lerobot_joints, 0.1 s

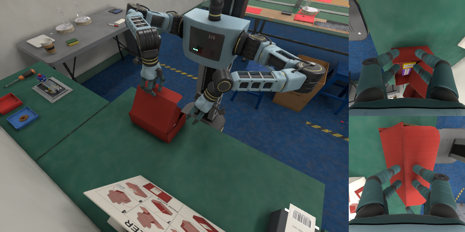R joints 114 14 -99 73 -69 93 57, 513 -31 1007, 3 0 -100, -100 -1 -3, 23, tips 19 -20 131, 19 19 131, -19 19 131, -19 -20 131. L joints 100 62 -97 119 -89 65 63, 476 161 912, 28 -31 -91, 96 13 25, 30, tips 19 24 131, 19 -23 131, -19 -23 130, -19 22 131. Torso joints 602. Base. Camera 893 361 1489, -50 -37 -78, -58 81 -1
{"right_j1.pos": 113.9, "right_j2.pos": 13.8, "right_j3.pos": -99.0, "right_j4.pos": 72.8, "right_j5.pos": -68.7, "right_j6.pos": 93.0, "right_j7.pos": 57.3, "right_grip.pos": 20, "right_thumb_x.pos": 18.8, "right_thumb_y.pos": -19.9, "right_thumb_z.pos": 131.2, "right_index_x.pos": 18.6, "right_index_y.pos": 19.2, "right_index_z.pos": 130.9, "right_middle_x.pos": -18.6, "right_middle_y.pos": 18.6, "right_middle_z.pos": 131.0, "right_ring_x.pos": -18.6, "right_ring_y.pos": -19.6, "right_ring_z.pos": 131.1, "left_j1.pos": 100.3, "left_j2.pos": 62.2, "left_j3.pos": -97.1, "left_j4.pos": 119.0, "left_j5.pos": -88.9, "left_j6.pos": 65.2, "left_j7.pos": 62.7, "left_grip.pos": 27, "left_thumb_x.pos": 18.6, "left_thumb_y.pos": 23.5, "left_thumb_z.pos": 130.6, "left_index_x.pos": 18.6, "left_index_y.pos": -22.6, "left_index_z.pos": 130.6, "left_middle_x.pos": -18.6, "left_middle_y.pos": -23.1, "left_middle_z.pos": 130.4, "left_ring_x.pos": -18.6, "left_ring_y.pos": 22.3, "left_ring_z.pos": 130.5, "t1.pos": 601.9, "forward.pos": 0.0, "left.pos": 0.0, "turn_left.pos": 0.0}

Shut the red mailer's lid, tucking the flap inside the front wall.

{"right_j1.pos": 113.8, "right_j2.pos": 13.7, "right_j3.pos": -99.1, "right_j4.pos": 72.8, "right_j5.pos": -68.8, "right_j6.pos": 92.9, "right_j7.pos": 57.3, "right_grip.pos": 21, "right_thumb_x.pos": 18.8, "right_thumb_y.pos": -20.1, "right_thumb_z.pos": 131.3, "right_index_x.pos": 18.6, "right_index_y.pos": 20.2, "right_index_z.pos": 131.0, "right_middle_x.pos": -18.6, "right_middle_y.pos": 18.8, "right_middle_z.pos": 131.5, "right_ring_x.pos": -18.6, "right_ring_y.pos": -20.3, "right_ring_z.pos": 130.9, "left_j1.pos": 94.9, "left_j2.pos": 62.4, "left_j3.pos": -96.4, "left_j4.pos": 114.2, "left_j5.pos": -80.7, "left_j6.pos": 55.0, "left_j7.pos": 63.7, "left_grip.pos": 26, "left_thumb_x.pos": 18.6, "left_thumb_y.pos": 24.5, "left_thumb_z.pos": 131.6, "left_index_x.pos": 18.6, "left_index_y.pos": -24.6, "left_index_z.pos": 131.6, "left_middle_x.pos": -18.6, "left_middle_y.pos": -25.1, "left_middle_z.pos": 131.4, "left_ring_x.pos": -18.6, "left_ring_y.pos": 24.3, "left_ring_z.pos": 131.5, "t1.pos": 601.5, "forward.pos": 0.2, "left.pos": -0.1, "turn_left.pos": 0.0}
